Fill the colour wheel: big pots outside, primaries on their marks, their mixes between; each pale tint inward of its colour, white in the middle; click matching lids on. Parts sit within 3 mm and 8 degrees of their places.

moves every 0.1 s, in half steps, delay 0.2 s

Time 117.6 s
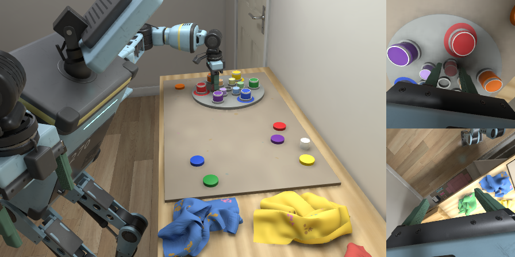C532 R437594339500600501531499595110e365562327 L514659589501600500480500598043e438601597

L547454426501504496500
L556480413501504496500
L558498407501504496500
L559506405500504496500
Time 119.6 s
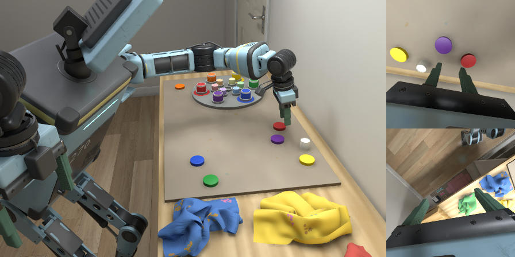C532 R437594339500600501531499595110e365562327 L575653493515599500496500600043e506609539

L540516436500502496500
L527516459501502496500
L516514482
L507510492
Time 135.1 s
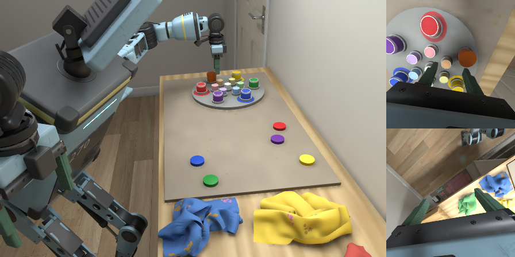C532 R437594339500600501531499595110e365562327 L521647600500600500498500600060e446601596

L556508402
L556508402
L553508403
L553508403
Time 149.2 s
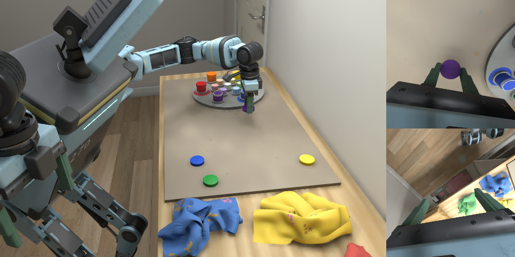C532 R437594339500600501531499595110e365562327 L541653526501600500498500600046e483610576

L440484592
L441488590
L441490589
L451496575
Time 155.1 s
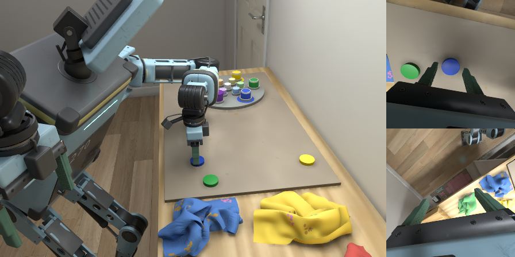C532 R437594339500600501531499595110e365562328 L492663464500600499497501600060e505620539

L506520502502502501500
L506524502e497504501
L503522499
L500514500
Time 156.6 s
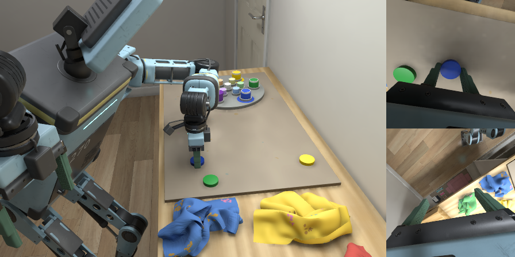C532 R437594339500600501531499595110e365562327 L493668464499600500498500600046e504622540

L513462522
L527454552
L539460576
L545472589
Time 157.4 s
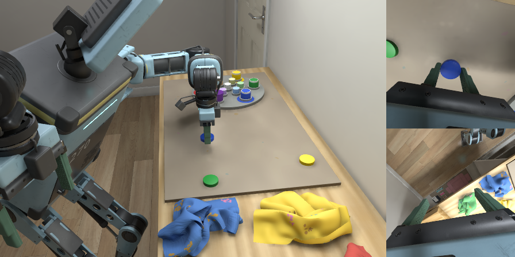C532 R437594339500600501531499595110e365562327 L504657484500600500498500600046e496615559

L547490594e449482557
L547490594e450488549
L549488593e453486542
L548492592
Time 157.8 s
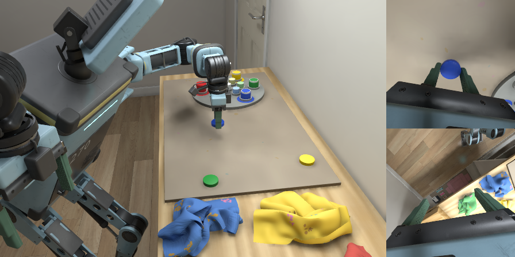C532 R437594339500600501531499595110e365562328 L515654507499600500498500600046e482610577

L548492592
L547490594
L547490594
L547490594
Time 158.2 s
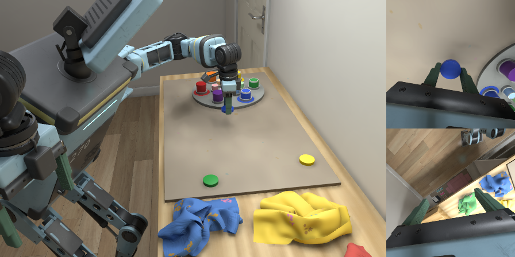C532 R437594339500600501531499595110e365562327 L524653524499600500498500600046e475608582

L548490592501500498500
L548490592
L546492589
L543496586
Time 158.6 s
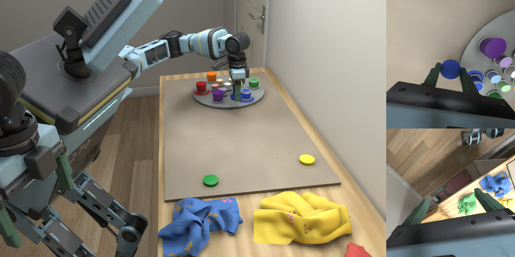C532 R437594339500600501531499595110e365562327 L535650545500600500497500600046e471607585

L537502570
L526510549
L515512527
L506510511
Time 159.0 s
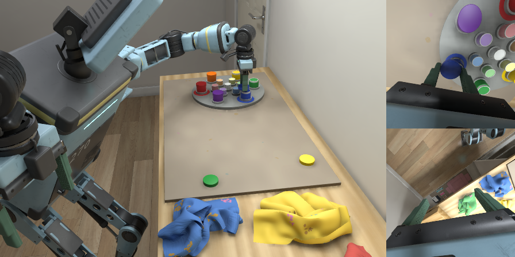C532 R437594339500600501531499595110e365562327 L545650564500600500497500600046e472608585

hold
L500502500
hold
hold
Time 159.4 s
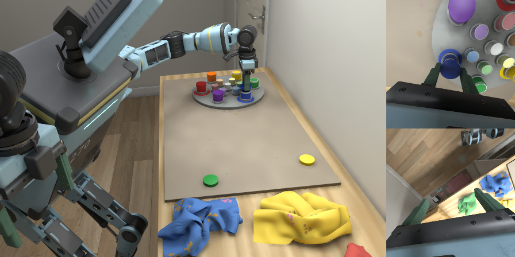C532 R437594339500600501531499595110e365562327 L546652567500600500497500600046e472608585

L503508499
L503518499
L501522498
L500520500
L500520500
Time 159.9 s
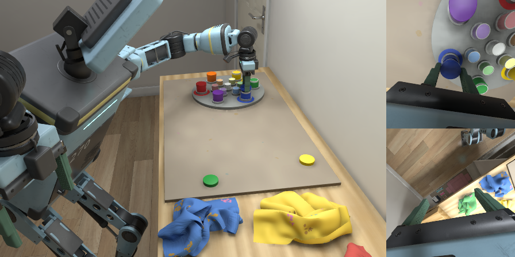C532 R437594339500600501531499595110e365562327 L546653567500600500497500600046e472608584

L500520500
L500522500e499494502
L500530500e497498501
hold
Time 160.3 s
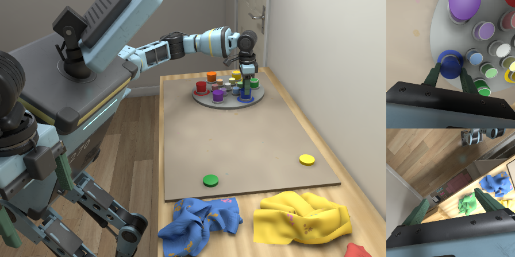C532 R437594339500600501531499595110e365562327 L546656567501600500497500600046e472608585

hold
L500516500
L500506500
hold
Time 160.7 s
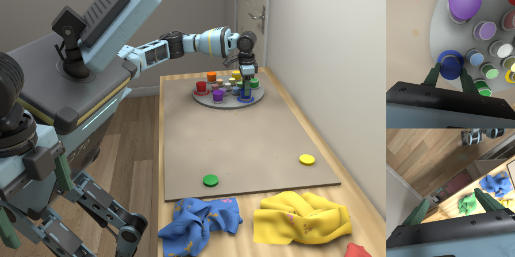C532 R437594339500600501531499595110e365562327 L546657567501600500498500600046e471608585

L500504500
hold
hold
L500502500500500500514
hold
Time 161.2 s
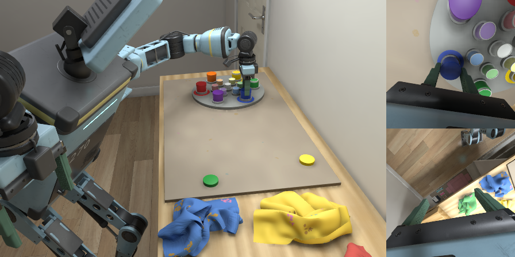C532 R437594339500600501531499595110e365562327 L546657567500600500497500600046e471608585

L500500500
L500494500
L501478496
L505462487500502500500
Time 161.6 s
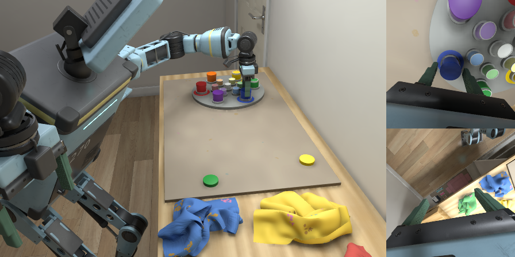C532 R437594339500600501531499595110e365562327 L546657567500600500497500600060e471608585

L515454456499504497500
L526458424500504496500
L532478403500504496500
L534500393500506496500
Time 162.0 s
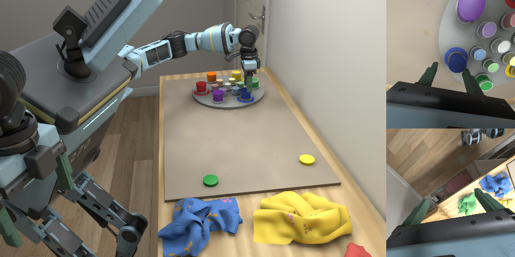C532 R437594340500600501531499595110e365562327 L548649560502600500499501600060e474608583

L534512391500506496500e551506453
L534514393500504494500e550502451
L534512393500504494500
L534514393500506496500
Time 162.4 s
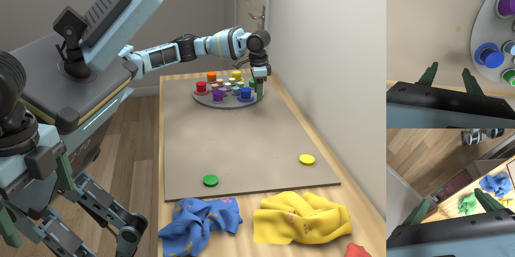C532 R437594339500600501531499595110e365562327 L556649537505600499503500600060e485609574

L536516394500506496500
L536516394498504495500
L534514393498504495500
L534514393500504494500e541500419
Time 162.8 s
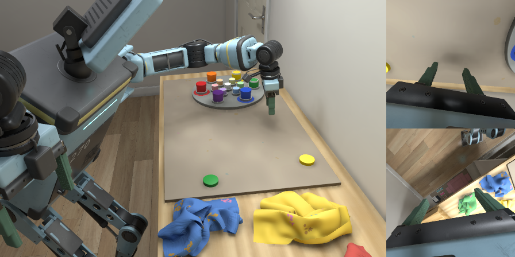C532 R437594339500600501531499595110e365562327 L564653511509600499507501600060e498611557

L534512393500506494500
L534512393500506494500
L536514394500504494500
L536514394500504496500
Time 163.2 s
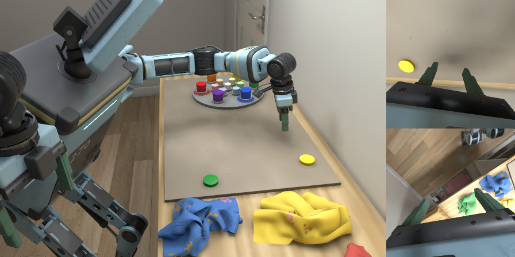C532 R437594339500600501531499595110e365562327 L571655491512599498510501599060e504612543

L532516397500506496500
L530518402500504496500
L525520426500502496500
L517520451500502496500
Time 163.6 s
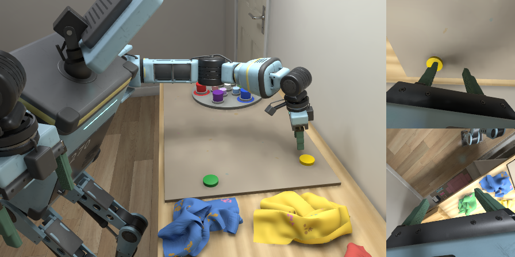C532 R437594339500600501531499595110e365562327 L579659465515599498514500599060e509612513

L509516478
L503510493
L503504499
hold
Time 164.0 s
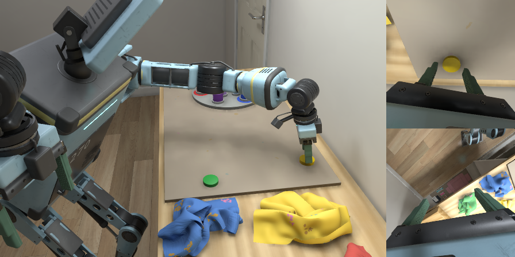C532 R437594339500600501531499595110e365562327 L581663458517599498515500599060e509612504

L500500500
hold
L499502502
L501510503
L501518503
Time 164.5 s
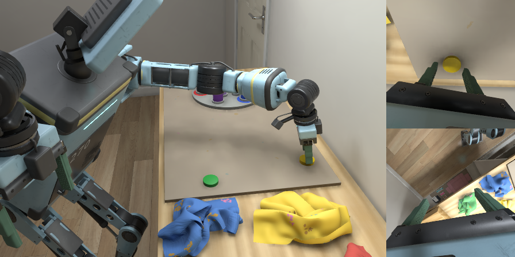C532 R437594339500600501531499595110e365562327 L581663458517599497515500599060e508612503

L502522501
L502520501
L500512500
L500506500
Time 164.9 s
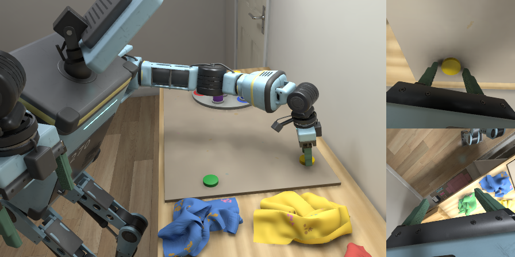C532 R437594339500600501531499595110e365562327 L581667458517599497515500599060e508614503

hold
hold
hold
L500500500500500500460
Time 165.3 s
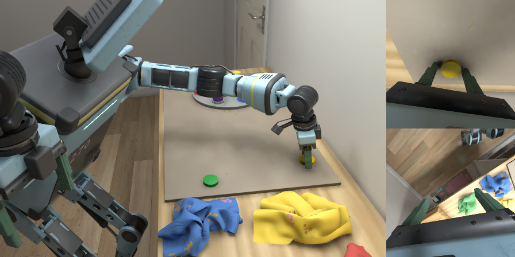C532 R437594339500600501531499595110e365562327 L581668458517599497515500599060e508615503

L500500500500500500460
L500500500500500500460
L500500500500500500460
L500500500500500500490
L500500500500500500490
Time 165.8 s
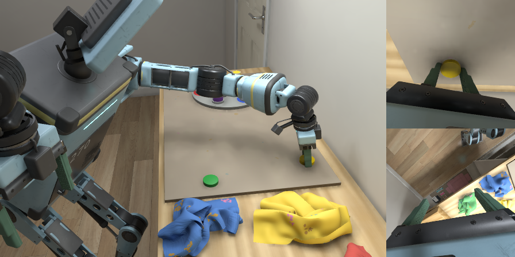C532 R437594339500600501531499595110e365562327 L581668458517599497515500599046e508615503

L499490502500500500490
L498472506
L495454524500498500500e503476540
L489444549
L481450576499496502500
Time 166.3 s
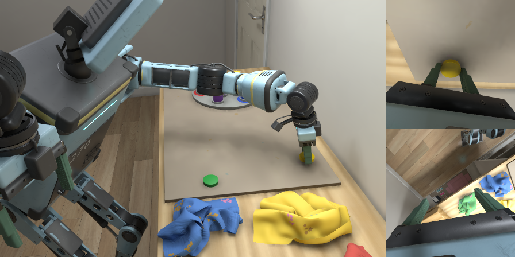C532 R437594339500600501531499595110e365562327 L581664459517598497515500599046e508614504

L476468594
L475484602499498502500
L474492604499496502500
L473492606e473498601
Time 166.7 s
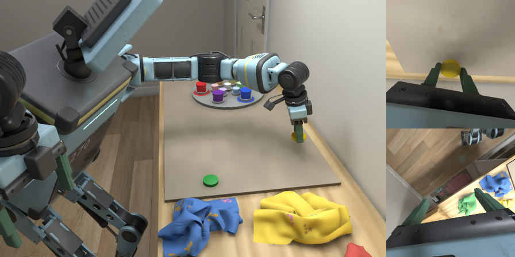C532 R437594339500600501531499595110e365562327 L576654480517598498512500599046e508611530

L473494606500498500500
L476492604500496500500
L476494604
L474492604499498502500
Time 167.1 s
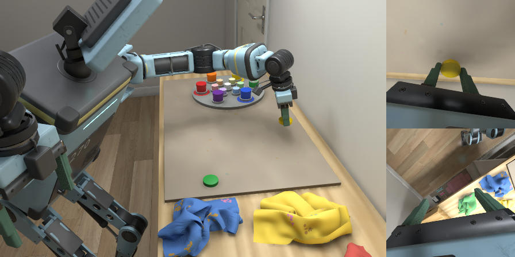C532 R437594339500600501531499595110e365562327 L570653503518598498509500600046e501611551

L473494606499496502500
L473494606
L474494604500496500500e452488563
L476492604e449484559
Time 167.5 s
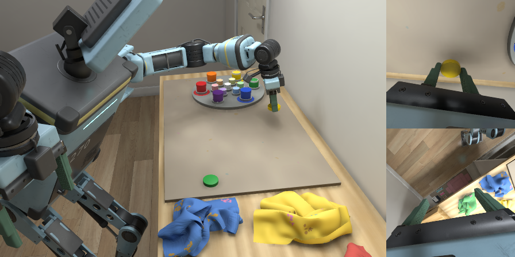C532 R437594339500600501531499595110e365562327 L565651526517598498507501600046e491611567

L476492604500498500500
L473492606500496500500
L473492606
L476494604502496501500
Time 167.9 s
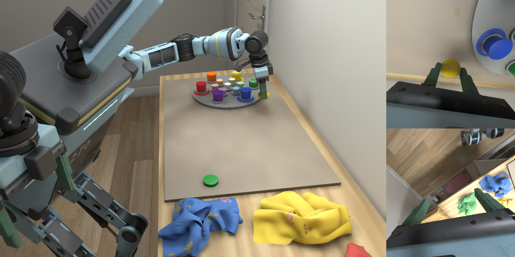C532 R437594339500600501531499595110e365562327 L560650546518598498505501600046e483609576

L476494604
L474492604500496500500
L473492606500496500500
L473494606
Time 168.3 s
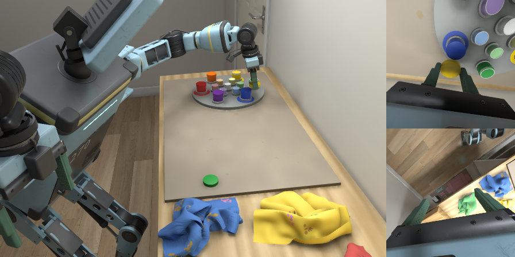C532 R437594339500600501531499595110e365562327 L554648571517598499502500600046e470607586

L474494604500496500500
L476492604
L475492606502496501500
L475498602
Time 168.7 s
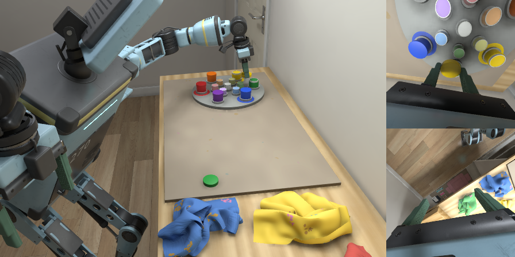C532 R437594339500600501531499595110e365562327 L548646594517598499500501600046e463605590

L474506597
L479514580500498500500
L488524553
L495524528503498499500
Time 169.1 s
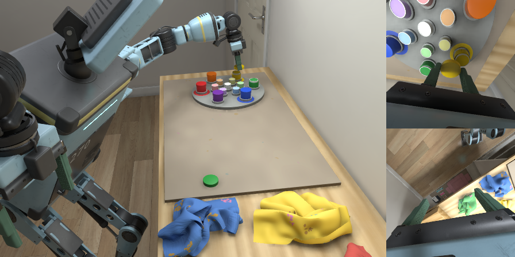C532 R437594339500600501531499595110e365562327 L543647613517599500499501600046e461605590

L498516510
L499508502
hold
hold
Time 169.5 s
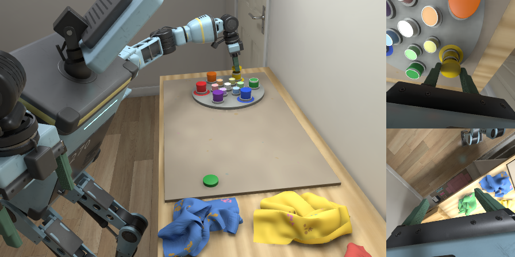C532 R437594339500600501531499595110e365562327 L542651619517598501497500600046e461605591

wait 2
L499508497
L499516497
L498518499
L498518499
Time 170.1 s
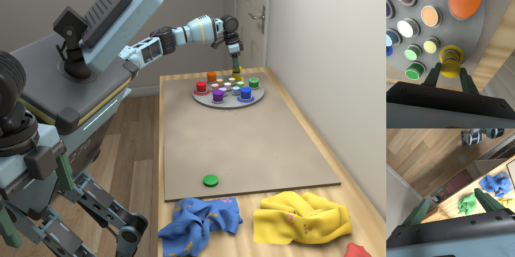C532 R437594339500600501531499595110e365562327 L542652618517598501497500600046e461605591

L500520500
L500524500
L500530500
L500538500
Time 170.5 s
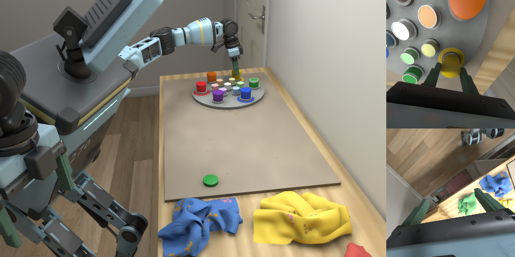C532 R437594339500600501531499595110e365562327 L542655618518598501497500600045e460606591

L500538500
L500532500
L500516500
L501502498
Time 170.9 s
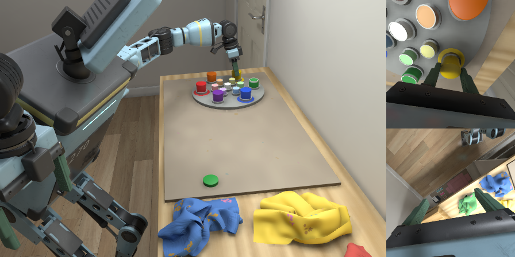C532 R437594339500600501531499595110e365562327 L542657618519598501497500600046e459606591

L501500498
hold
L500500500
hold
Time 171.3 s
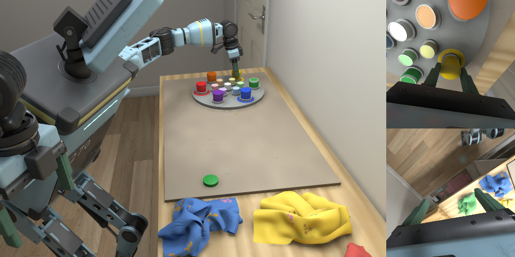C532 R437594340500600501531499595110e365562327 L542657618518598501497500600046e460606591

L500500500497500501514
L500498500
L500496500500500500500
L500496500
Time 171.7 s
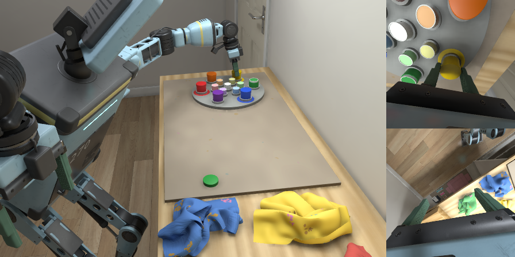C532 R437594339500600501531499595110e365562327 L542657618517598500497500600048e460606591

L500494500
L501480498
L499462491
L492444465
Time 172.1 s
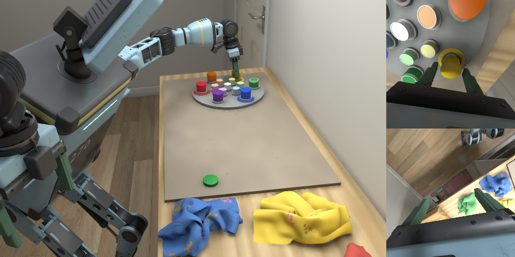C532 R437594339500600501531499595110e365562327 L542656618517599500497500600060e460606591

L486438437499500502500
L481458413
L478486399499500502500
L476504392499500504500e472498511
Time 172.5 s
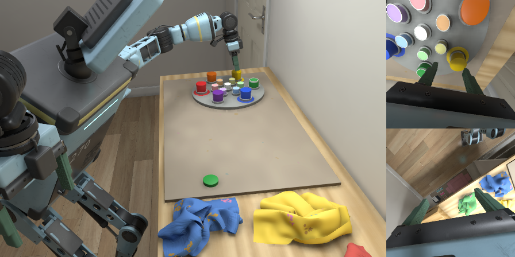C532 R437594339500600501531499595110e365562327 L540645611517599500497500600060e457604592

L476510387e482500508
L476512387e491502505
L477512390499500502500
L477514390
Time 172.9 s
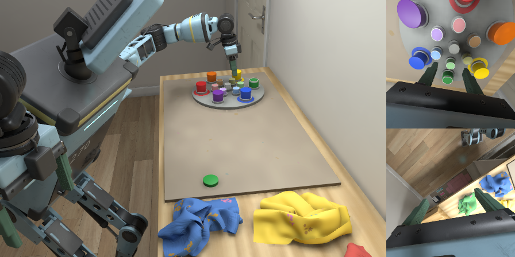C532 R437593339500600501531499595110e365562328 L535644585516599500497500600060e450602595

L478512388499502504500
L478510388
L475512389
L474512391499500502500
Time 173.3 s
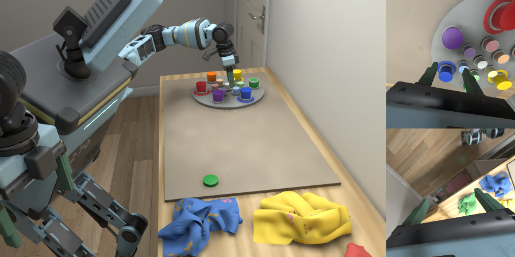C532 R437594339500600501531499595110e365562327 L530646564515599501497500600060e452603594

L477510390499500504500
L477510390
L477510390
L477510390499500502500e567514462
